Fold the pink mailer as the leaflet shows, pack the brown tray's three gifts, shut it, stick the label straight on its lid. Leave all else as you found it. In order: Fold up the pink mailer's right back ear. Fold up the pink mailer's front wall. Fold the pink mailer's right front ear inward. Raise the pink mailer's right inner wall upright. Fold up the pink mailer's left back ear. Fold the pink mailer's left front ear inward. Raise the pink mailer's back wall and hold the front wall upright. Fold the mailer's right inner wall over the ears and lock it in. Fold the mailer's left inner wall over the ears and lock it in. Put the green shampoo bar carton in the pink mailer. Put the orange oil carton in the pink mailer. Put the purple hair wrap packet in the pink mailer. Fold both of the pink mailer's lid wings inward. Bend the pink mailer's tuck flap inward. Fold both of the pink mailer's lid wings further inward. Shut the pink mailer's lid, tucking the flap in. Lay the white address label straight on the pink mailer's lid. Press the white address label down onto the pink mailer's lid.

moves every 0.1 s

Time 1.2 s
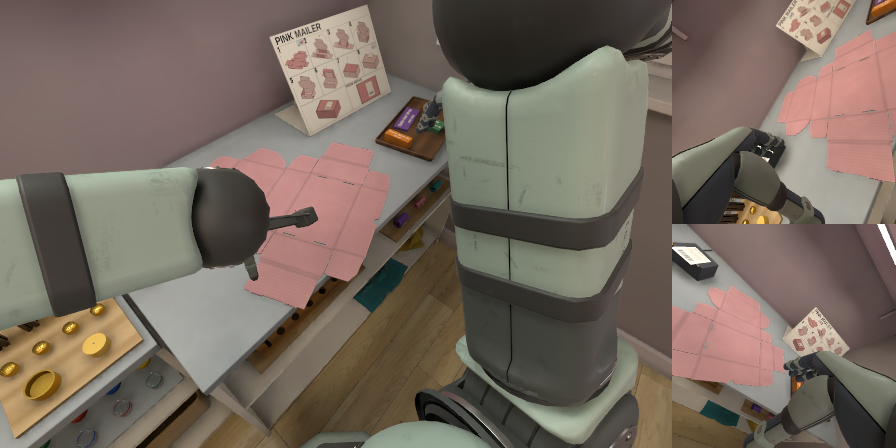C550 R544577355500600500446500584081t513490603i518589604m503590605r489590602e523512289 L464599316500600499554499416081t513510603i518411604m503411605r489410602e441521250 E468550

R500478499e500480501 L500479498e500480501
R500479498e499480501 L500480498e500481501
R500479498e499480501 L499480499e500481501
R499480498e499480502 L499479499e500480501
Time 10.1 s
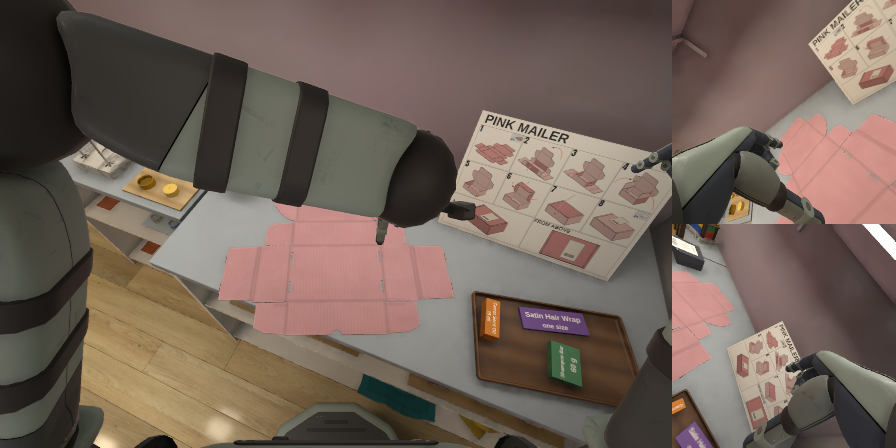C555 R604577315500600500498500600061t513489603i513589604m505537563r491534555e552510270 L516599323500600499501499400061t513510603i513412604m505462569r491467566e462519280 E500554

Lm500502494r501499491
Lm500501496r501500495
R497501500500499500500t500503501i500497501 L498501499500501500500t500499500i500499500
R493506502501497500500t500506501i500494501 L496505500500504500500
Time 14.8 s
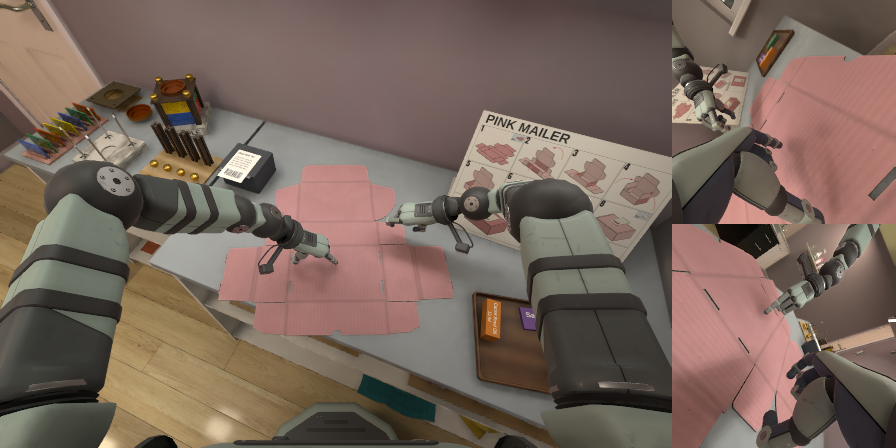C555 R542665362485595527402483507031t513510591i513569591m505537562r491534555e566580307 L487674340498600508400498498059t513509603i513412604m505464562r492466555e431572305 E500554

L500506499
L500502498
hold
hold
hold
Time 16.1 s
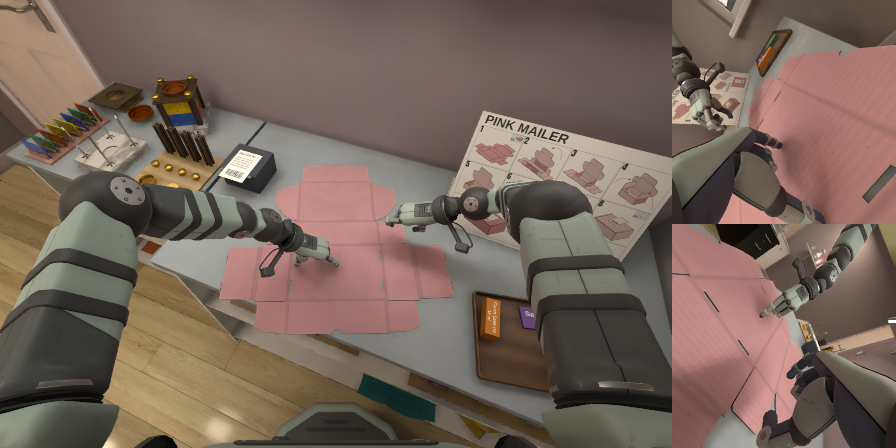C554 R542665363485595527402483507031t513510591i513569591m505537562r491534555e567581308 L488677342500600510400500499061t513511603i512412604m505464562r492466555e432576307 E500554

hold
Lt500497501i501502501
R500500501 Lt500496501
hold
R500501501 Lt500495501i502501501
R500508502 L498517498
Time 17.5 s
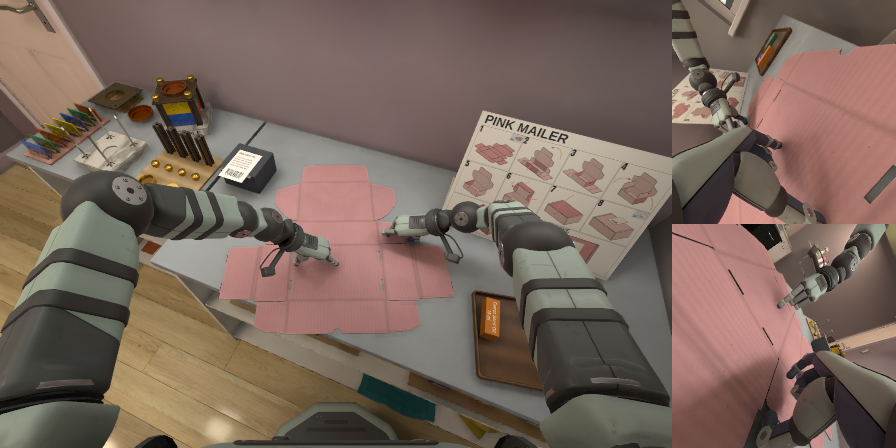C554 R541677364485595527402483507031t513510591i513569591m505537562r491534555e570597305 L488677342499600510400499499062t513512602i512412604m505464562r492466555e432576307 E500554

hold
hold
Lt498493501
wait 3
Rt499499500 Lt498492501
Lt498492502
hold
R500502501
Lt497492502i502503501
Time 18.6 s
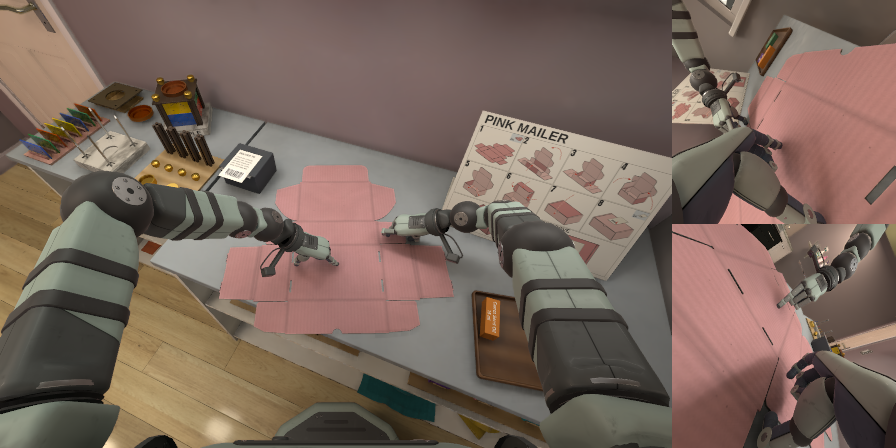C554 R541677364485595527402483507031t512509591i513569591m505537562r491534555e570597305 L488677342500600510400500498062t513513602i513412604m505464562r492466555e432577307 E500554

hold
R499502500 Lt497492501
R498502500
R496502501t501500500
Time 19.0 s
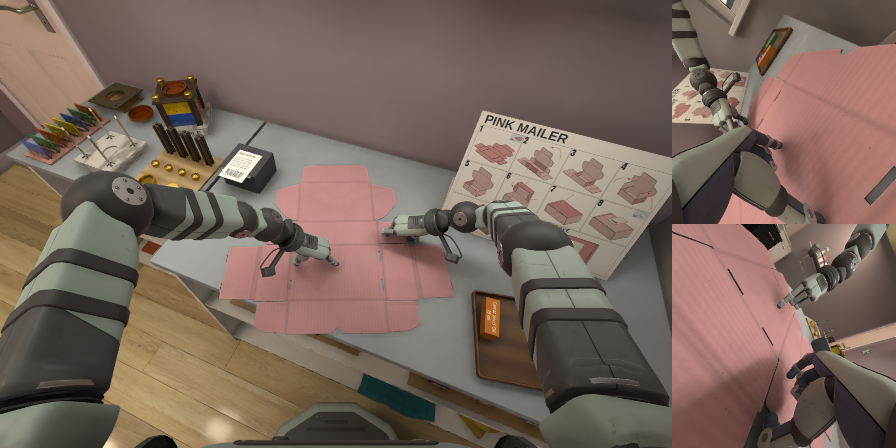C554 R541678364485595527402483507031t512509591i513569591m505537562r491534555e570597305 L488677342500600510400500498062t513512602i513412604m505464562r492466555e432577307 E500554

R495502501
R495502500 Lt497492502
R496502500
Rt502500500
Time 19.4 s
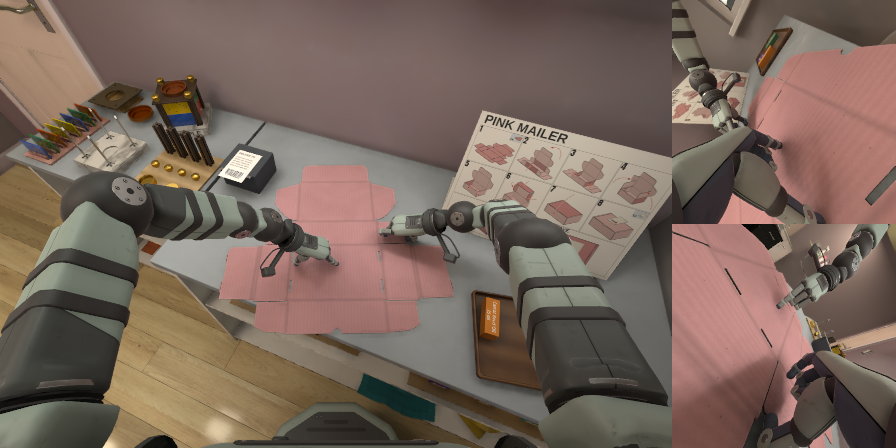C554 R539677364486595527402483507032t512508591i513569591m505537562r491534555e568596306 L488677342500600510400500498062t513513602i513413604m505464562r492466555e432577307 E500554

hold
Lt497492501
Li502502500
Rt503502500 Li502502500
Li502502500
Li502501500
Li502501500
R496502500t502502499 Li502501500
R494502500
Lt496493501i502500499
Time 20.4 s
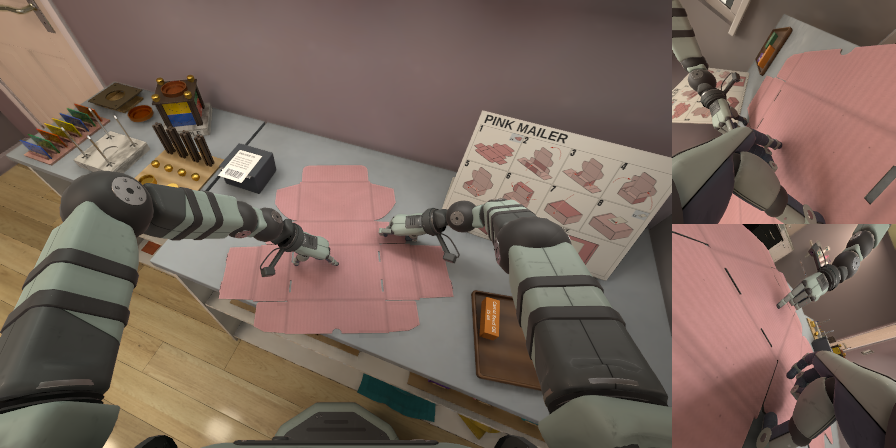C554 R539677365486595527402484507032t512508591i513569591m505537562r491534555e568595306 L488677342499600510400500498062t513512602i513412604m505464562r492466555e432577307 E500554

hold
Li502499499
hold
Rt503503499
Li502498499
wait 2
R495499500 Li503497498
R492497500499500502500t503504499
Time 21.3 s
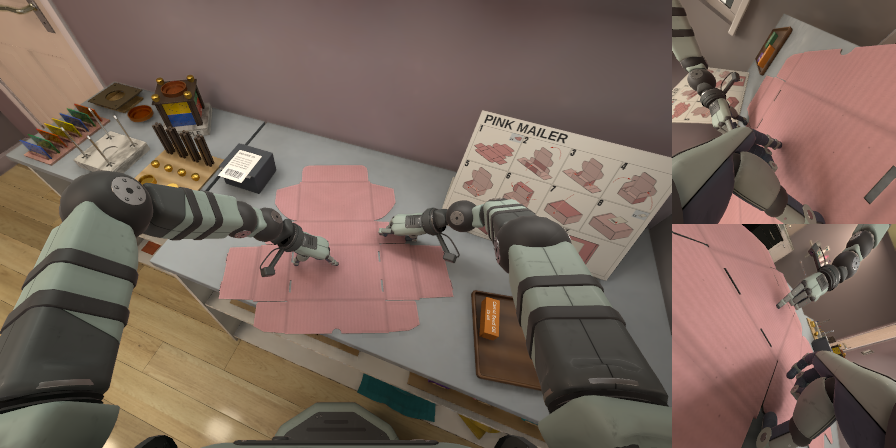C554 R539677365486595527402483507032t513508591i513569591m505537562r491534555e568595306 L488677342499600509400499498062t512512602i513411604m505464562r492466555e432576307 E500554

R489492500 Li503497498
R487486500499499502500t502504498 Li502497498
R482479500
R475475500t502506497 Li502496498
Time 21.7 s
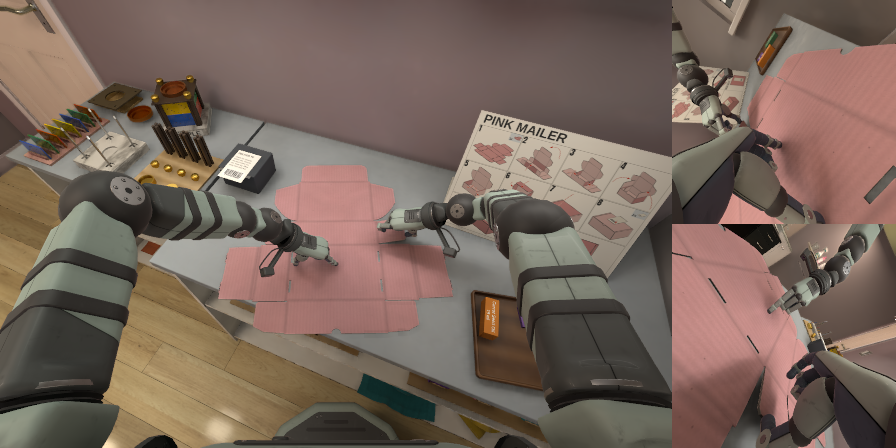C554 R537670365486595527402483507034t513506592i513569591m505537562r491534555e565589308 L487677342499600510400499498062t512512602i513411604m505464562r492466555e431576307 E500554

R467474500 Li502496498
R459478500t502508496 Li502496498
R453488500t502508497 Li503495498
R454501500t502506497
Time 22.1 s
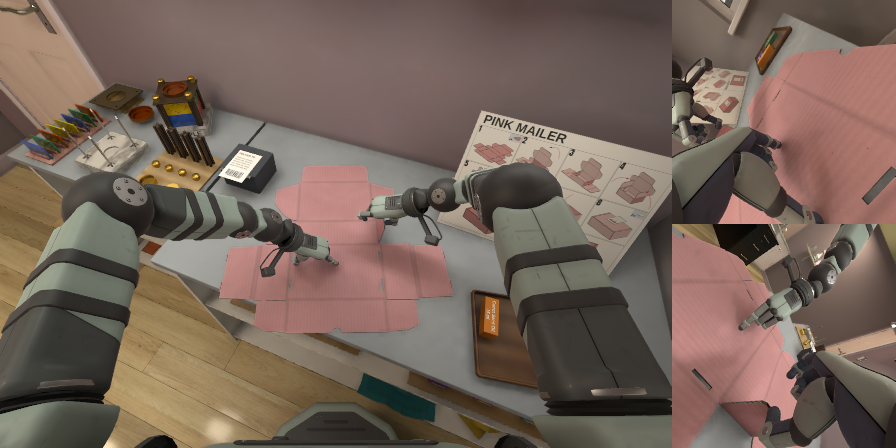C554 R523660365485595527402483506025t513515589i513569591m505537562r491534555e555575311 L488678343499599510400499498061t511511602i512410603m505464562r492466555e432577308 E500554

R461513500 Lt498493501
R467518500t502497500 L498518499t498494501i503496498
R472523500t501495500
R477527500t500494500 L499517497i502497498
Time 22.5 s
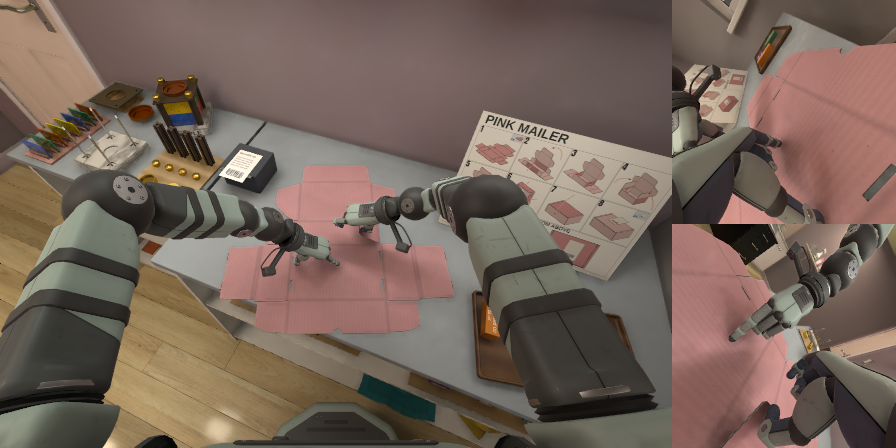C554 R509668364484595526402482506026t514514589i513569591m505537562r491534555e548579310 L488677343498600510400498498061t513510602i513409603m505464562r492466555e433576307 E500554

R484528501t500494500 Li502497498
R490525501t500494500 L499516498i502497498
R496515501t499495500 Li502497498
Li502497498
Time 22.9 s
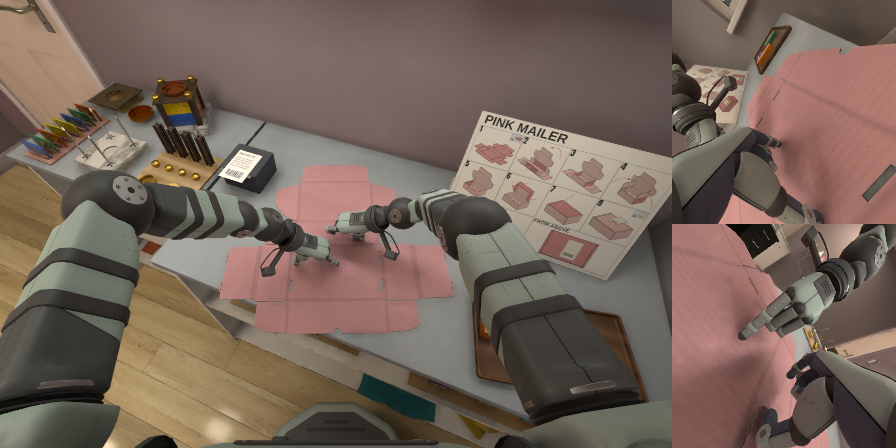C554 R505674364484595527402482506030t514510591i513569591m505537562r491534555e547588309 L488678343498600510400498498061t512510602i513409603m505464562r492466555e433576307 E500554

Rt499496499 Li502497498
Rt499496499 L500517498i502498498
R502507501
R502507501500500501500
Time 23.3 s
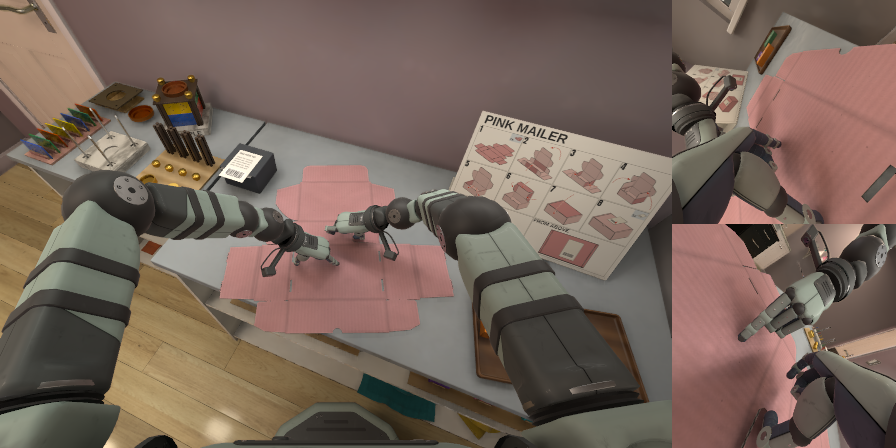C554 R505674364485595527402482507031t513509591i513569591m505537562r491534555e547588309 L488678343498599510400498498061t512510602i512410603m505464562r492466555e433576308 E500554

hold
Lt498495501
hold
Lt499494501
Lt499494501i503498499
Li503498499
Li503498499
Li503498499
Li503498499
Lt500495501i503498499
Li503498499
Li503498499
Li503498499
Rt499496500 Li503498499
Li503498499
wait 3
Rt499497499
hold
hold
Lt500494501
hold
Rt500498499 Li503497498
Li503498498
Li503498499
Li503498499
Lt501495501i503498499
Li503498499
Li503498499
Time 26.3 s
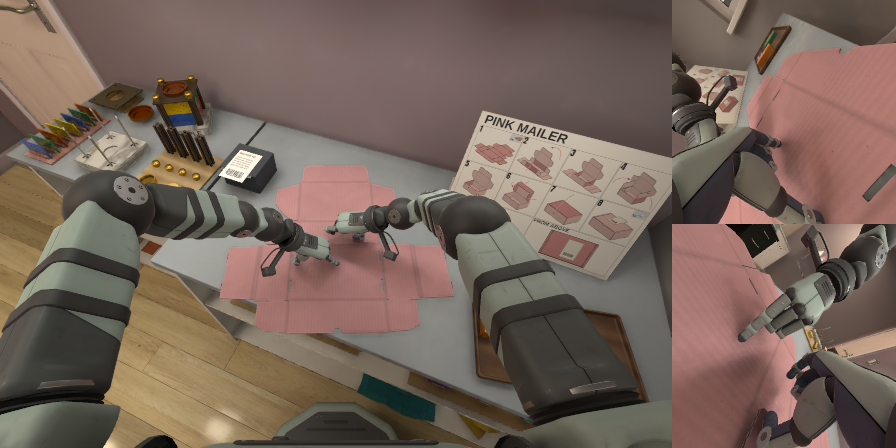C554 R505674364484595527402482507031t513509591i513569591m505537562r491534555e546588309 L488678343498599510400499498061t513511602i513410603m505464562r492466555e433576308 E500554

L499518498
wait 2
Rt499497500 Li502498499
hold
Lt500495501
R503507502
R506501502 Li502498499
R510492502
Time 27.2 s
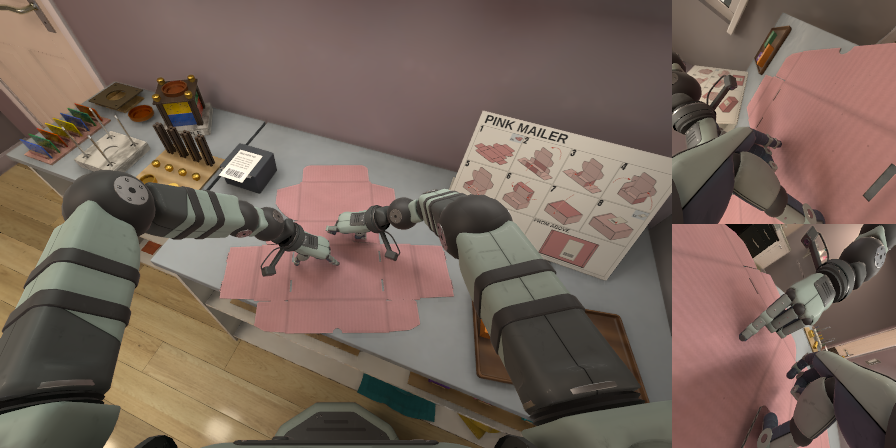C554 R506674364485595526402482507033t512507591i513569591m505537562r491534555e547587308 L488677343498600510400499498061t513511602i513410603m505464562r492466555e433576307 E500554

R517477502
R525465501t500500499 L499517497t499494501
R530462500t501502500 Li500498498
R530466498499502501500 Lt498494501
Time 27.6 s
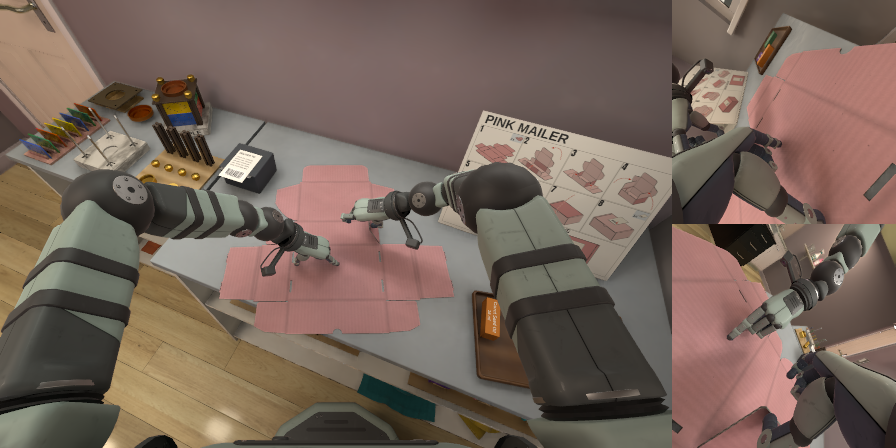C554 R517660363484595527402481507032t512508591i513569591m505537562r491534555e549574309 L488677342498600510400499498061t513511602i513410603m505464562r492466555e433576307 E500554

R522478492498506501500
R512490484498510501500
R502500477497513502500
R496506473497515502500
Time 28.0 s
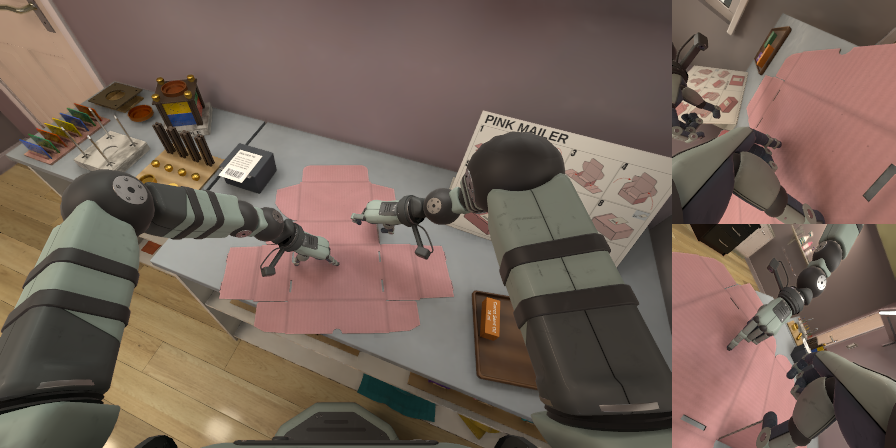C554 R521656356486595526405479523032t513509591i513569591m505537562r491534555e548563308 L488677342498600510400499498061t513511602i513410603m505464562r492466555e433576307 E500554

R494510471497517502500
R493511470496517502500
R494510470496517503500e495490497
R494510470497517503500e501494499
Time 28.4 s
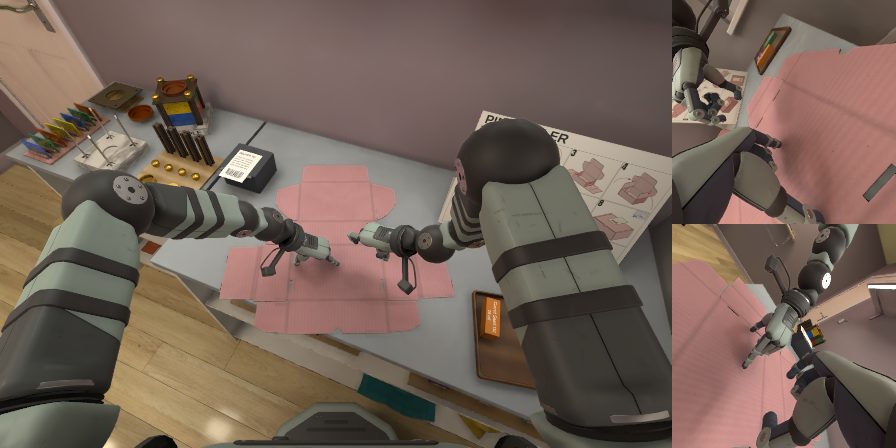C554 R518660342489596525415477548032t513509591i513569591m505537562r491534555e543558307 L488677342498600510400498498061t513511602i513410603m505464562r492466555e433576307 E500554

R494510470497517502500e499497499 Lt498494501
R494510471496517502500
R494509471496517503500e500501500
R494509471497517503500e505504502
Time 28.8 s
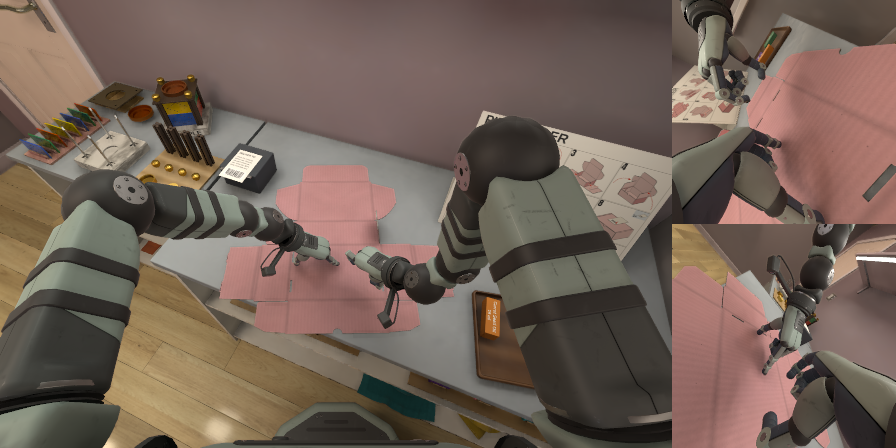C554 R515664330491597523431477569032t513509591i513569591m505537562r491534555e543557307 L488677342498600510400498498061t513511602i513410603m505464562r492466555e433576307 E500554

R494510471497517502500e503506502
R494510471497517502500e500508502
R494510471497516503500e512513505
R494509472497515503500e539526508
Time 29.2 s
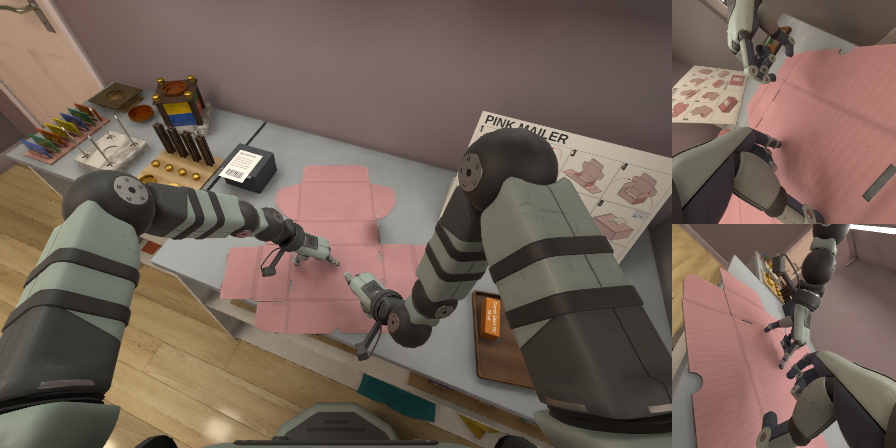C554 R512668316493598521451479584032t513509591i513569591m505537562r491534555e546561308 L488677343498600510400498498061t512511602i513410603m505464562r492466555e433576307 E500554

R494509475497515502500e564550506
R495508478497514502500e575573495
R499509482498513501500e562578484
R501514488499510500500e532557483
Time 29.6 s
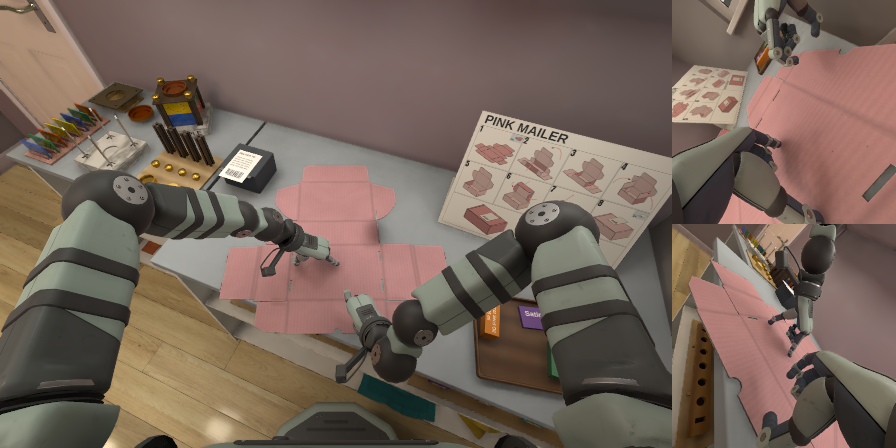C554 R510672307494598518470481593032t513509591i513569591m505537562r491534555e573588306 L488678342498600510400498498061t512511602i513410603m505464562r492466555e432576307 E500554

R499516492499506500500e503529493
R498514497e488507502 Lt499494501
R499510501e486497505 Li502498499
Re493497503
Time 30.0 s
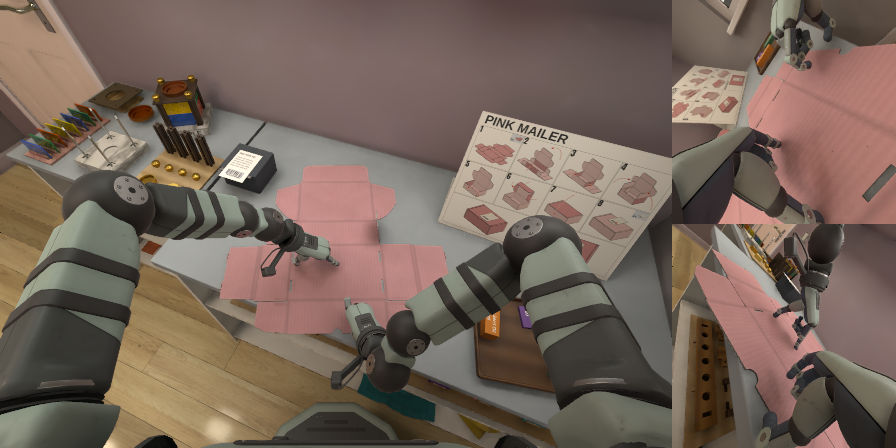C554 R510677305495598518473481594032t513509591i513569591m505537562r491534555e571594305 L488678342498600510400498498061t512511602i513410603m505464562r492466555e433576307 E500554

hold
Li502499499
Li502499499
Li502499499
Li502498499
R501502503
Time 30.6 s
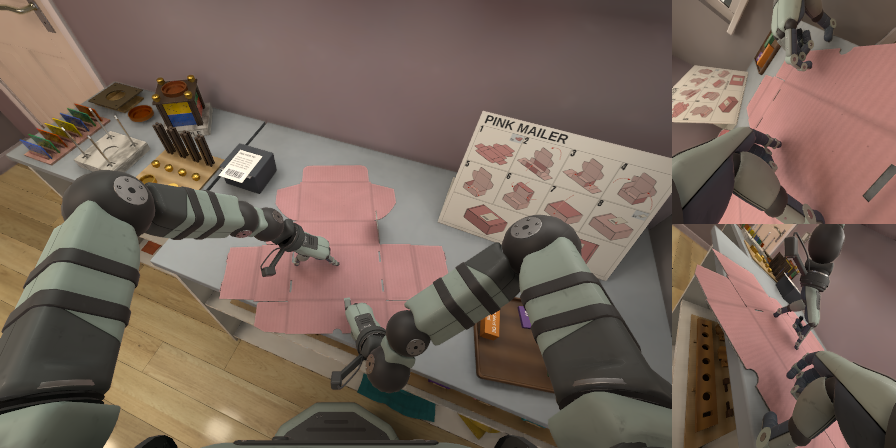C554 R510677305495598518473481594032t513509591i513569591m505537562r491534555e571594305 L488678343498600510400498498061t513511602i513410603m505464562r492466555e433576307 E500554

R502503504
R502502503
hold
hold
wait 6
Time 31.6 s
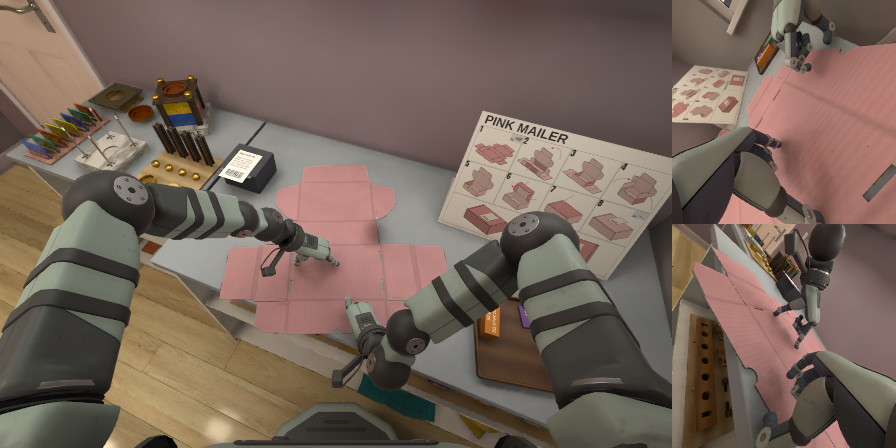C554 R510678306495598518473481594032t513509591i513569591m505537562r491534555e570593306 L488678343498600510400498498061t513511602i513410603m505464562r492466555e433576307 E500554

R501502501
Li501499499
R500502502 Li501499499
R500502503 Li501499499
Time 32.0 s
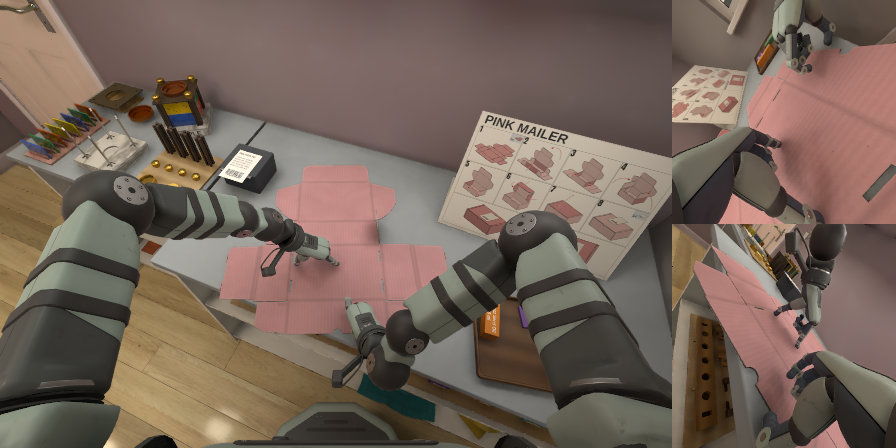C554 R510678306495598518473481594032t513509591i513569591m505537562r491534555e569593306 L488678343498600510400498498061t513511602i513410603m505464562r492466555e433576307 E500554

R501502505 Li501499499
R501502506 Li501498499
R501502506
R501502506
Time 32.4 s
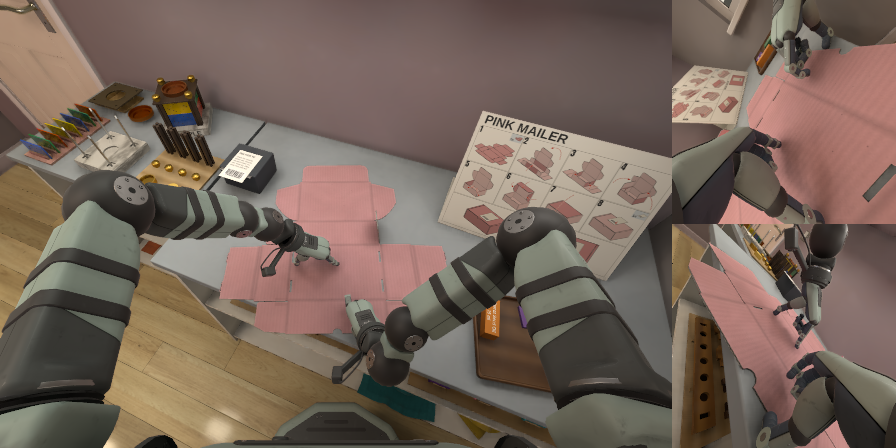C554 R510678308495598518473481594032t513508591i513569591m505537562r491534555e568592307 L488678343498600510400498498061t513511602i513410603m505464562r492466555e433576307 E500554

R501502506t500501500
R501502507
Rt499502499
hold
Li502498499
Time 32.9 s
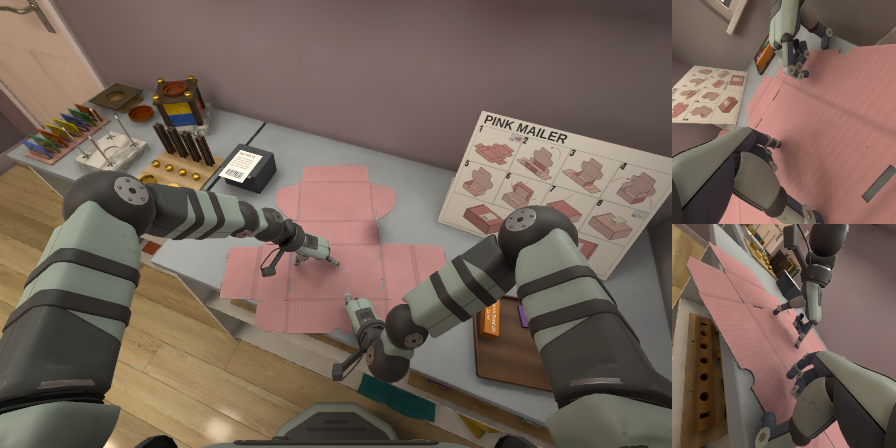C554 R510678309495598517472482594033t514508591i513569591m505537562r491534555e568591307 L488678343498599510400498498061t512511602i512410603m505464562r492466555e433577308 E500554

Rt498503499
Li503498499
Li503499499
Rt498504499 Li503499499
Lt500494501i503499499
hold
R500500508
R500498509500501500500t497504499 Li503499499
R500494510 Li503499499
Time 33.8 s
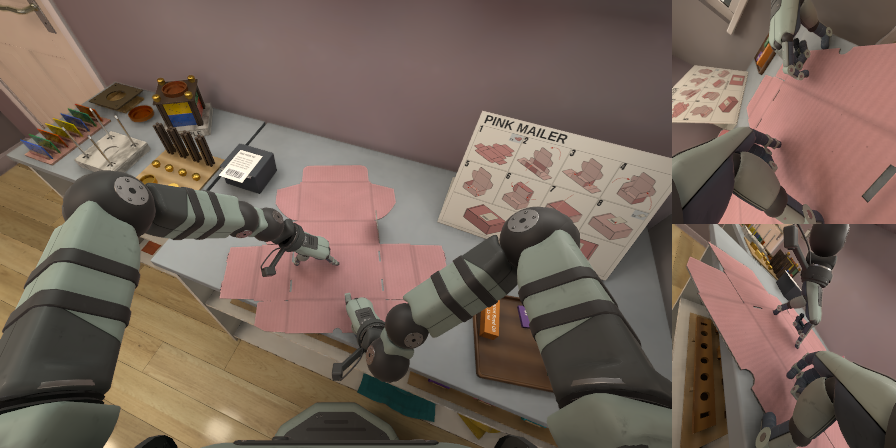C554 R510678309495599516473483595033t513507592i513569591m505537562r491534555e570592307 L488678343498599510400498498061t512511602i512410603m505464562r492466555e433577308 E500554

R500488511t497505498 L499517498t500495501i503499499
R499481513t499505498 Lt500495501
R499477517
R500475520t501501499 Li505499499
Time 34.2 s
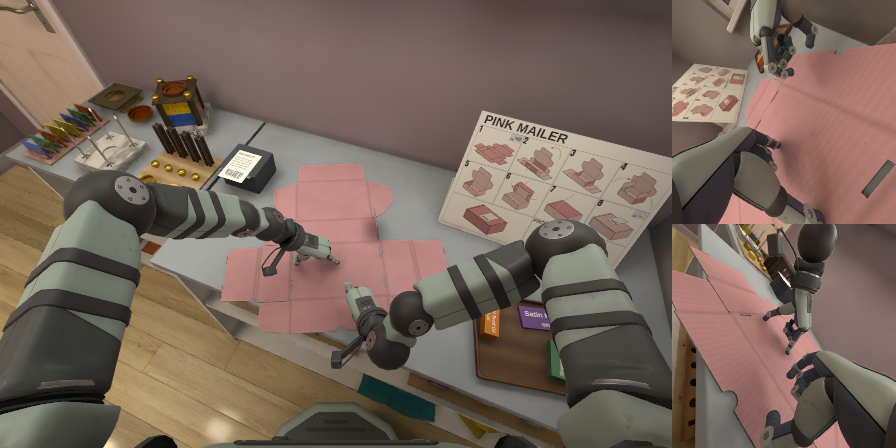C554 R510671313495598517473482595028t511512590i513569591m505537562r491534555e579595302 L488678343498599510400498497061t514510602i511410603m505464562r492466555e433576307 E500554

R501476524t502498500
R501480529t502497501 Li505499499
R500485532 Lt498495501i506499499
R499492535e502488503
